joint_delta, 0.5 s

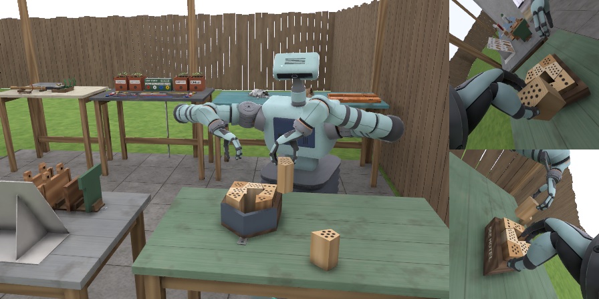R joints 76 78 -46 120 120 -56 6, 479 -121 1016, 10 24 -97, 38 89 26, 52, tips 13 7 104, 18 72 105, 3 71 105. L joints 98 62 -58 91 131 -84 12, 560 115 1059, -1 1 -100, -42 91 1, 43, tips 13 -11 105, 18 -66 105, 3 -68 105. Torso joints 175. Base. Camera 1733 525 1491, -84 -46 -30, -47 88 -2

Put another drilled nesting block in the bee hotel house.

R494498498500495505498501t500499500i500500500m500500500 L559252484164499459345485t501486498i500508499m500506499 T503 B500500500
